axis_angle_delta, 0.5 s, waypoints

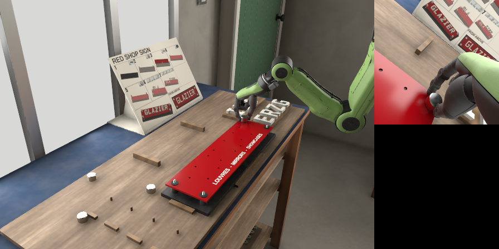R 475 -208 69, 0 0 -100, 98 -22 0, 1, tips 4 36 125, 26 60 125, 7 45 70, -10 41 62. Base. Camera 408 878 579, 22 -86 -45, -97 -25 1

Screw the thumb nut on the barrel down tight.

position: 0.0 0.0 -0.1; rotation: -0.58 0.64 -0.49 0.2; gripper: 0.0; thumb: 1.4 0.8 -0.4; index: -0.8 -0.9 -0.4; middle: 0.0 0.0 -0.1; ring: 0.0 0.0 0.0
base: 0.0 0.0 0.0
